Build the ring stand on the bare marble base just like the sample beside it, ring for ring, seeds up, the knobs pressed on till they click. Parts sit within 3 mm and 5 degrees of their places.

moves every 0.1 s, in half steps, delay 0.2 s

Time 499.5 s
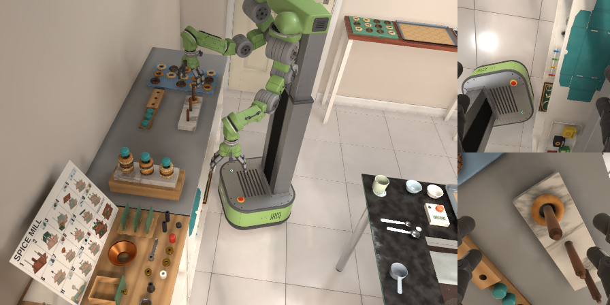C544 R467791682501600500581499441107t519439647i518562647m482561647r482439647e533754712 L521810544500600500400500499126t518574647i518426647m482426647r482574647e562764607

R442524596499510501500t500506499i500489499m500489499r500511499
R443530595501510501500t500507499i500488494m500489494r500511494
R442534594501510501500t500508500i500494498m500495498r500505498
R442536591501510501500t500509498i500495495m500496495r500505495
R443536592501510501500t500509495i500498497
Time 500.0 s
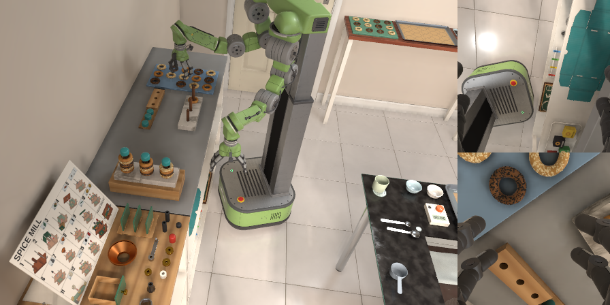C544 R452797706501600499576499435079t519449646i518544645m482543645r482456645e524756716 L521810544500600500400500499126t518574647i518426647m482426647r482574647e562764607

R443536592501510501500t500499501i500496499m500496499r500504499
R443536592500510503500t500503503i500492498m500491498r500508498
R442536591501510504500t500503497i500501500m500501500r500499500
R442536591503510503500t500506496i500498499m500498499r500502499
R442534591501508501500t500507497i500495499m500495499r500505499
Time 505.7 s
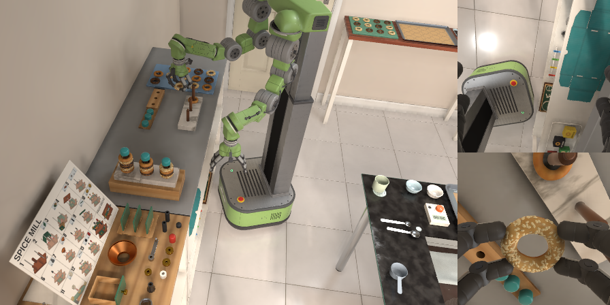C544 R457794662500600501579500439041t519470632i518527630m482526630r482473630e519754702 L521810544500600500400500499126t518574647i518426647m482426647r482574647e562764607

R541512403
R540516407499496499500
R530518429
R521518451497498500500t500504498i500493498
R512512478
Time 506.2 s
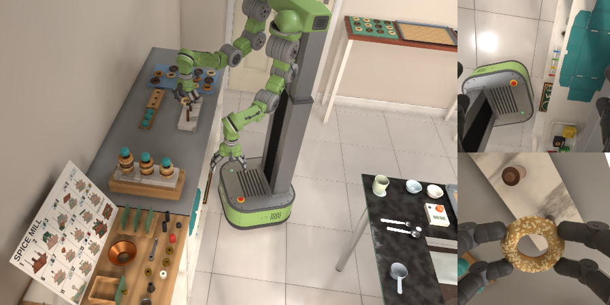C544 R467797637500600501581501442041t519470632i518527630m482526630r482473630e519756691 L521810544500600500400500499126t518574647i518426647m482426647r482574647e562764607

hold
hold
hold
hold
hold
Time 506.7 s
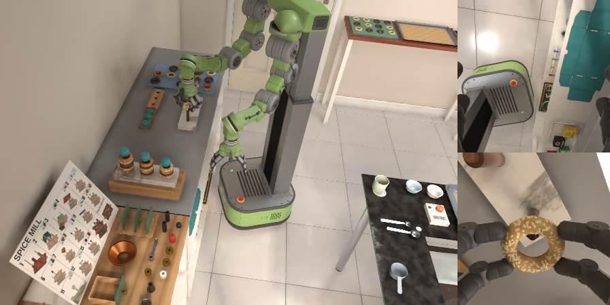C544 R469800633500600500582500442040t519471631i518527630m482526630r482473630e519758687 L521810544500600500400500499126t518574647i518426647m482426647r482574647e562764608

R500498503
R498498504
hold
hold
hold
R503524503
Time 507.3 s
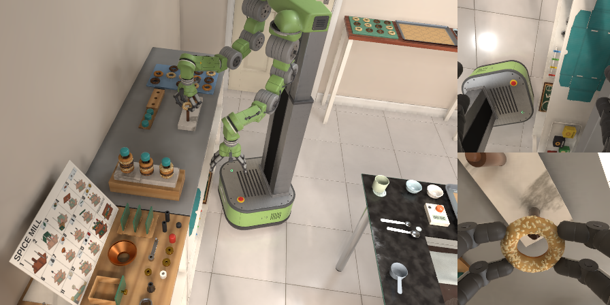C544 R469800633500600500582500442040t519471631i518527630m482526630r482473630e519758687 L521810544500600500400500499126t518574647i518426647m482426647r482574647e562764607

R504550502
R504578502
R501586501
R503574503
R503550503
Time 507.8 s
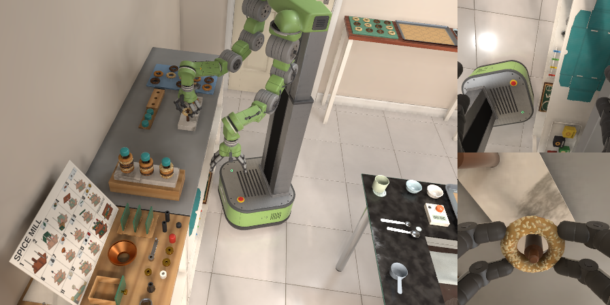C544 R469811633500600500582500442040t519471631i518527630m482526630r482473630e520763688 L521810544500600500400500499126t518574647i518426647m482426647r482574647e562764607

R503526503
hold
R501498501
hold
Rt500503499i500495499m500496499r500506498
R501500501t500501500i500498500m500499500r500502500
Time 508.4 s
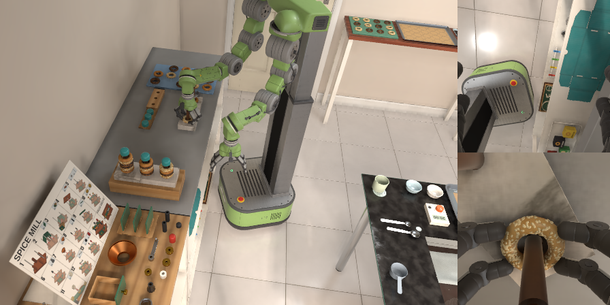C544 R469820633500600500582500442040t519471631i518527630m482526630r482473630e521768689 L521810544500600500400500499126t518574647i518426647m482426647r482574647e562764607

R501502501t500499500i500501500m500501500r500499500
Rt500498500
Rt500498500i500502500m500502500r500498500
R501494504t500498500i500502500m500503500r500497500
R501486504t500496503i500506504m500507504r500494504
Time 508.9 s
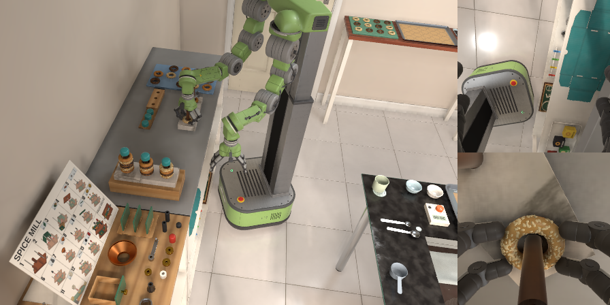C544 R469821632500600500582500442044t519469631i518529631m482527630r482472630e521768689 L521810544500600500400500499126t518574647i518426647m482426647r482574647e562764607

R501470501t500493508i500510510m500511510r500490510
R501450501
R498422504i500504505r500496505
R495404513t499498502
R481410536t499499501
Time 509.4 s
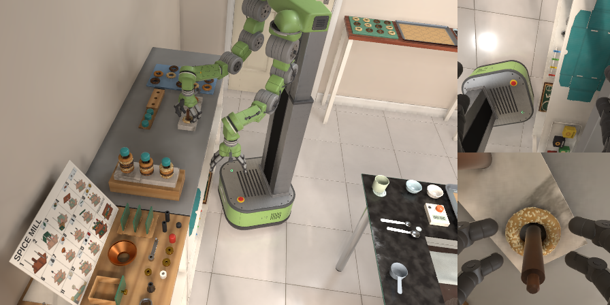C544 R469813633500600500582500442062t519461639i518539640m482539640r482461640e520766689 L521810544500600500400500499126t518574647i518426647m482426647r482574647e562764607

R465432562t500501500
R449462584
R443484595t500501500
R442498599t500499500
R442500599
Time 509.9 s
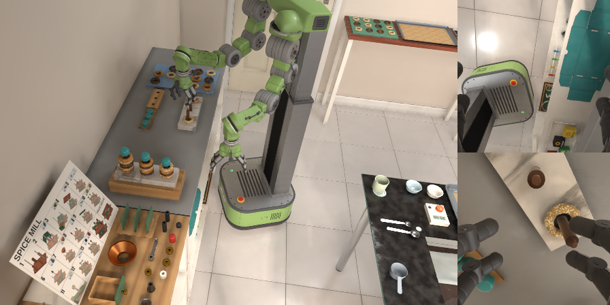C544 R461797646500600499582500442062t519462640i518539640m482539640r482461640e517757692 L521810544500600500400500499126t518574647i518426647m482426647r482574647e562764607

R442506596
R443512595
R445522597
R445528594
R445534594
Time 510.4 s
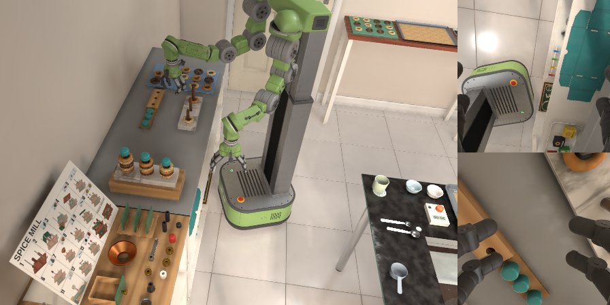C544 R445798670500600499582499442063t519461640i518539640m482539640r482461640e513757701 L521810544500600500400500499126t518574647i518426647m482426647r482574647e562764607

R445534594
R446536592
R446536592
R446536592
R446534592
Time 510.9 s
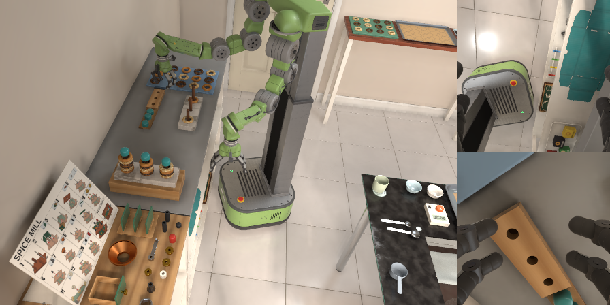C544 R430807693501600500582499442063t519461640i518539640m482539640r482461640e505759709 L521810544500600500400500499126t518574647i518426647m482426647r482574647e562764607

R446534590
R449532584
R460526566
R472516547
R488506525
